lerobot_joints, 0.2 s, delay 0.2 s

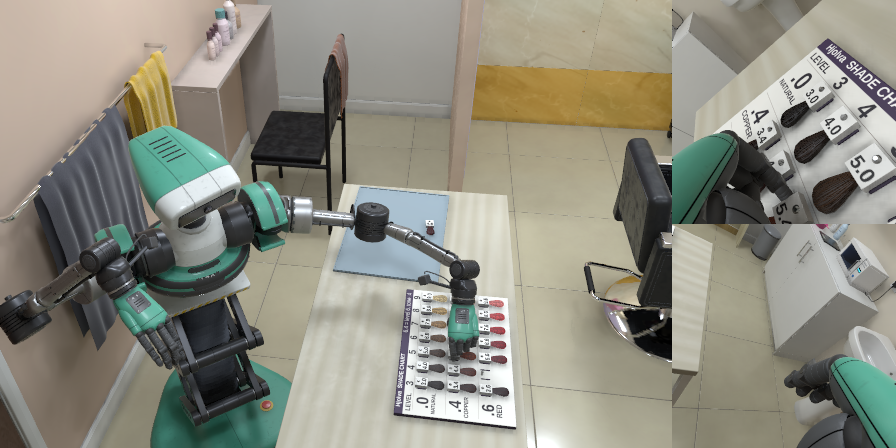R joints 123 56 -62 100 -86 96 -155, 501 -206 1171, 1 1 -100, 92 38 1, 96, tips 15 -12 123, 21 106 124, 4 106 125, -13 107 122, -28 104 102. L joints 85 65 -62 58 104 -69 -50, 616 487 869, 2 2 -100, -81 59 0, 11, tips 15 -28 124, 16 -64 125, 6 -45 64, -10 -42 56, -22 -41 51. Torso joints 162. Base. Camera 1506 -322 2191, -70 37 -61, 48 88 -2
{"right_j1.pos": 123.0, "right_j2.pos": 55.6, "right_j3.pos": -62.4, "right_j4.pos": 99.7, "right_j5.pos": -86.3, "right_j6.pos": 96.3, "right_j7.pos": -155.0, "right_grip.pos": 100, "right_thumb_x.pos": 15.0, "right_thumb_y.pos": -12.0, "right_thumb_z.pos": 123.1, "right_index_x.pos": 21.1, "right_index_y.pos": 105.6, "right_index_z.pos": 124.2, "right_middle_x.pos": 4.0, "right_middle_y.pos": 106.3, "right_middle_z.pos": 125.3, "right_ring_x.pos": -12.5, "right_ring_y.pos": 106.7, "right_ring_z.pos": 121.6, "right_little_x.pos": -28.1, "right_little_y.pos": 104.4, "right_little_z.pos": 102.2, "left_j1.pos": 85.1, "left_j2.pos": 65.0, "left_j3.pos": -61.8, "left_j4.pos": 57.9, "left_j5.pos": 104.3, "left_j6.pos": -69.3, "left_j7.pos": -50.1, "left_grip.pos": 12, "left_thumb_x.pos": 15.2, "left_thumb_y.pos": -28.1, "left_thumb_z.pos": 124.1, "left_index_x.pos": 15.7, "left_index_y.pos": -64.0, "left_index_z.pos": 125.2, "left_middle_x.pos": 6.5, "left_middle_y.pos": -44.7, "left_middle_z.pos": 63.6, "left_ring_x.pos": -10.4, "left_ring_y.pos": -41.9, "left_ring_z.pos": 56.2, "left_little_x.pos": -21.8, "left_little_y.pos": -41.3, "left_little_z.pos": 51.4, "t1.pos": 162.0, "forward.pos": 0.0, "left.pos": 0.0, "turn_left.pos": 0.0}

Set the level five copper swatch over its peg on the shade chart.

{"right_j1.pos": 123.1, "right_j2.pos": 55.5, "right_j3.pos": -62.4, "right_j4.pos": 99.7, "right_j5.pos": -86.3, "right_j6.pos": 96.3, "right_j7.pos": -155.0, "right_grip.pos": 100, "right_thumb_x.pos": 14.9, "right_thumb_y.pos": -12.0, "right_thumb_z.pos": 123.1, "right_index_x.pos": 21.1, "right_index_y.pos": 105.6, "right_index_z.pos": 124.2, "right_middle_x.pos": 3.9, "right_middle_y.pos": 106.3, "right_middle_z.pos": 125.3, "right_ring_x.pos": -12.6, "right_ring_y.pos": 106.7, "right_ring_z.pos": 121.6, "right_little_x.pos": -28.2, "right_little_y.pos": 104.3, "right_little_z.pos": 102.2, "left_j1.pos": 84.9, "left_j2.pos": 65.3, "left_j3.pos": -61.7, "left_j4.pos": 57.9, "left_j5.pos": 104.4, "left_j6.pos": -69.4, "left_j7.pos": -50.3, "left_grip.pos": 0, "left_thumb_x.pos": 16.3, "left_thumb_y.pos": -40.6, "left_thumb_z.pos": 121.0, "left_index_x.pos": 17.3, "left_index_y.pos": -51.8, "left_index_z.pos": 121.7, "left_middle_x.pos": 6.5, "left_middle_y.pos": -44.8, "left_middle_z.pos": 63.6, "left_ring_x.pos": -10.6, "left_ring_y.pos": -42.1, "left_ring_z.pos": 55.8, "left_little_x.pos": -21.2, "left_little_y.pos": -40.5, "left_little_z.pos": 51.7, "t1.pos": 161.9, "forward.pos": 0.1, "left.pos": 0.0, "turn_left.pos": 0.0}
